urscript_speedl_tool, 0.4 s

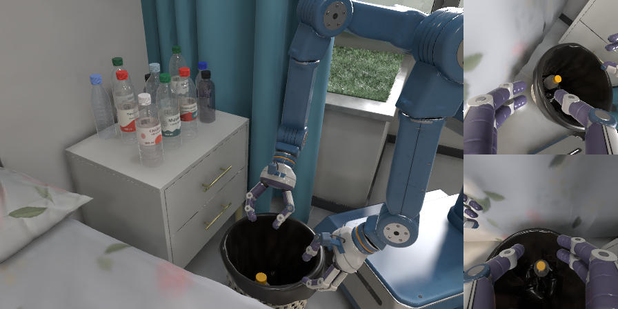R 87 627 694, -34 67 -66, -89 0 45, 48, tips 0 -33 145, 12 32 147, -12 32 147. L 178 642 547, -56 80 22, 1 -26 97, 40, tips 0 29 145, 12 -29 147, -12 -28 146. Camera 1045, 0 53 85, 100 0 0

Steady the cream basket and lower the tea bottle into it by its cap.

speedl(in_tool([0.000, 0.000, 0.000, 0.00, 0.00, 0.00]), a=5) # right
rq_move(157) # right
set_thumb([0.000, 0.000, 0.000]) # right
set_index([0.000, 0.000, 0.000]) # right
set_middle([0.000, 0.000, 0.000]) # right
speedl(in_tool([-0.007, -0.016, -0.087, -0.03, 0.11, 0.01]), a=5) # left
rq_move(173) # left
set_thumb([0.000, 0.000, 0.000]) # left
set_index([0.000, 0.000, 0.000]) # left
set_middle([0.000, 0.000, 0.000]) # left
